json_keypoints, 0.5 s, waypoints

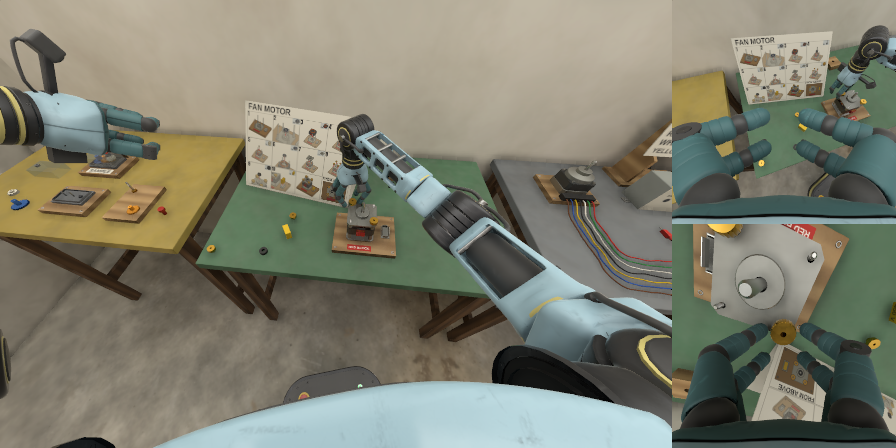R 604 -142 935, 0 0 -100, -8 100 0, 32, tips 19 -24 131, 19 24 131, -19 23 131, -19 -24 131. L 523 225 1237, 67 -47 -57, -58 -82 0, 24, tips 19 20 109, 19 -20 109, -19 -20 109, -19 20 109. Base. Camera 128 -12 1443, 60 -11 -79, -17 -99 0
{"right": {"points": [603.7, -141.5, 1055.4, 606.4, -167.5, 935.4, 602.2, -115.8, 935.3], "thumb": [18.5, -24.0, 130.6], "index": [18.6, 24.1, 131.0], "middle": [-18.6, 23.3, 131.1], "ring": [-18.6, -24.0, 130.6]}, "left": {"points": [442.8, 282.4, 1305.5, 510.6, 207.4, 1237.2, 536.0, 243.3, 1237.1], "thumb": [18.6, 20.2, 109.0], "index": [18.6, -19.9, 109.2], "middle": [-18.6, -20.4, 108.9], "ring": [-18.6, 20.5, 108.8]}, "base": [0.0, 0.0, 0.000]}

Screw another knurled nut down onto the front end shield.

{"right": {"points": [595.5, -128.3, 1054.8, 617.7, -143.8, 934.9, 574.9, -112.3, 934.7], "thumb": [18.8, -25.2, 132.1], "index": [18.6, 25.9, 131.6], "middle": [-18.6, 22.6, 131.3], "ring": [-18.6, -22.9, 131.3]}, "left": {"points": [442.7, 282.3, 1305.5, 510.5, 207.4, 1237.2, 535.9, 243.3, 1237.1], "thumb": [18.6, 20.4, 108.9], "index": [18.6, -20.0, 109.1], "middle": [-18.6, -20.1, 108.7], "ring": [-18.6, 20.5, 108.7]}, "base": [-0.1, 0.1, 0.000]}
